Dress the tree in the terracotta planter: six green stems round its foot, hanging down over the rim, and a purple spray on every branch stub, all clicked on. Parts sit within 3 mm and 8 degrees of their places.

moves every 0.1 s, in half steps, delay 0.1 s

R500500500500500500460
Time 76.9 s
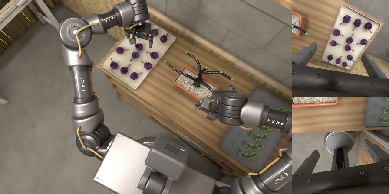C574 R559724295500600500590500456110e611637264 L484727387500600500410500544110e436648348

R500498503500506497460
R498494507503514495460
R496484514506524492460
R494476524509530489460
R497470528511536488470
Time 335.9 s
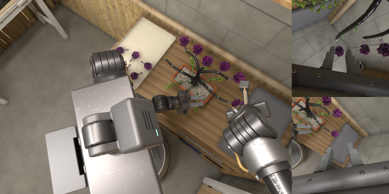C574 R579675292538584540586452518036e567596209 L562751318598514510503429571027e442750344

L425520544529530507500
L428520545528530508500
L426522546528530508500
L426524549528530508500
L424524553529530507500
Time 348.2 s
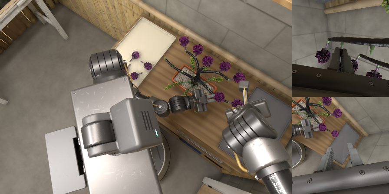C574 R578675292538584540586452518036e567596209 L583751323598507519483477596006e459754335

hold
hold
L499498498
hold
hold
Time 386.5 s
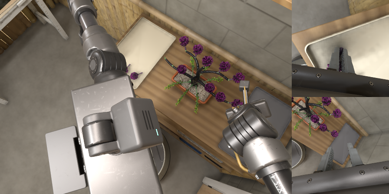C574 R579675292538584540586452518036e567596209 L434806403514595528590476537007e424681408

hold
L500486500
L500462500
L512442498498498494500
L530436493493492482500
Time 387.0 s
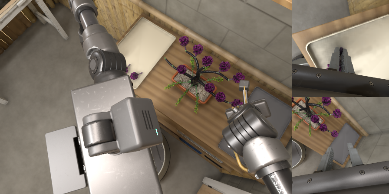C574 R578675292538584540586452518036e567596209 L434802403514595528590476537007e425679410

L551440489488486471500
L560448484486482465500
L563456481485482463500
L564462480486482465500
L566466479486482465500
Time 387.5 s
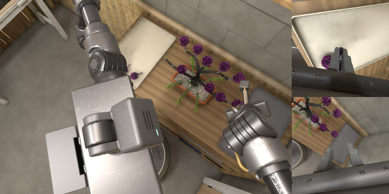C574 R579675292538584540586452518036e567596209 L447789400534592521576460550007e430670413

L566468476486482465500
L565470475485482463500
L565470475485480463500
L565470475486480465500
L566470473486480465500
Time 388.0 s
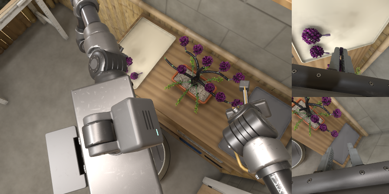C574 R579675292538584540586452518036e567596209 L462782394556581518553448567007e429672412

L565472472486482465500
L565472472486480465500
L563472473486480465500
L562472471486480465500
L564472470486480465500
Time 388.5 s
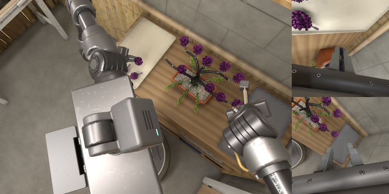C574 R579675292538584540586452518036e567596209 L476775388572566520528445578007e423680408

L564472470486480465500
L562472471486480465500
L562470471485480463500
L561470473486480465500
L561470473485482466500e472566448
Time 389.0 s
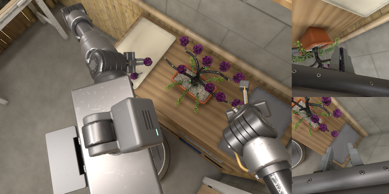C574 R579675292538584540586452518036e567596209 L493768381586543528496452588007e416693400

L559470474485482466500e471568441
L556470474485482466500
L558468475486480465500
L558468475483480464500e494578427
L556468479485482466500e496574423
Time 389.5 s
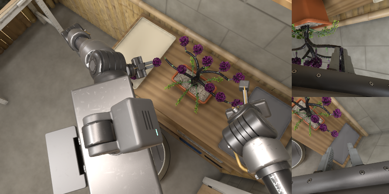C574 R578675292538584540586452518036e567596209 L507761375590522538469468590007e410710386

L554466481485482466500
L554466484485482466500
L551468486485484466500
L545474491488486471500
L539480494489488475500
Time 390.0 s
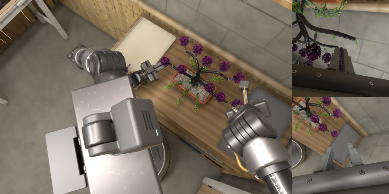C574 R578675292538584540586452518036e567596209 L520753371587503550451491586007e413727369

L531490497492490481500
L526500499493494485500
L517504502495496491500e512518474
hold
hold
